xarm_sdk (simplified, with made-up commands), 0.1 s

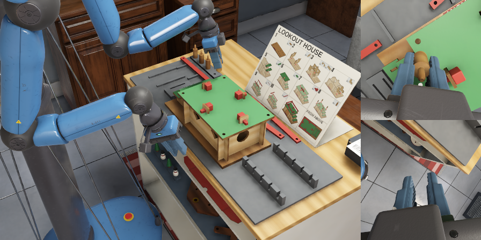R 363 -159 209, 42 9 -90, 90 -19 40, 20. L 496 280 224, 24 -3 -97, -19 -98 -2, 21. Base. Camera 430 -1030 1063, -5 76 -65, 100 3 -5
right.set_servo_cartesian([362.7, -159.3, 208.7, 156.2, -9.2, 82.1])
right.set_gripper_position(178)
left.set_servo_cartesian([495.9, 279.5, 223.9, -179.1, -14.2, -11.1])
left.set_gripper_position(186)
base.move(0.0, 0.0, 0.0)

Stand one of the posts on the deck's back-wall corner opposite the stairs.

right.set_servo_cartesian([362.8, -159.2, 208.7, 156.2, -9.2, 82.1])
left.set_servo_cartesian([498.4, 228.4, 242.6, -179.1, -14.2, -13.6])
left.set_gripper_position(0)
base.move(-0.2, 0.0, 0.0)
